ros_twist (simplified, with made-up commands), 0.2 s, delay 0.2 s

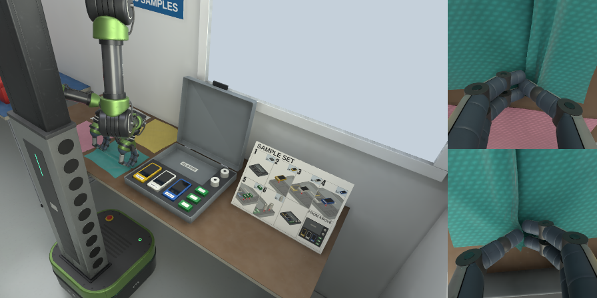R 164 -107 16, 1 0 -100, 100 -1 1, 0, tips 0 -7 142, 12 8 144, -12 9 144. L 169 97 17, 2 0 -100, -100 1 -2, 0, tips 0 4 144, 12 -5 147, -12 -3 145. Base. Camera -579 -1056 982, 70 40 -59, 55 -83 9

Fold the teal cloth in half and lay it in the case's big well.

right_twist: {linear: {x: 0.000, y: 0.000, z: 0.000}, angular: {x: 0.00, y: 0.00, z: 0.00}}
right_gripper: {position: 0.000}
right_thumb: {thumb_x: 0.000, thumb_y: 0.000, thumb_z: 0.000}
right_index: {index_x: 0.000, index_y: 0.000, index_z: 0.000}
right_middle: {middle_x: 0.000, middle_y: 0.000, middle_z: 0.000}
left_twist: {linear: {x: 0.000, y: 0.000, z: 0.000}, angular: {x: 0.00, y: 0.00, z: 0.00}}
left_gripper: {position: 0.030}
left_thumb: {thumb_x: 0.000, thumb_y: 0.038, thumb_z: -0.002}
left_index: {index_x: 0.000, index_y: -0.029, index_z: 0.004}
left_middle: {middle_x: 0.000, middle_y: -0.035, middle_z: 0.000}
cmd_vel: {linear: {x: 0.000, y: 0.000}, angular: {z: 0.00}}
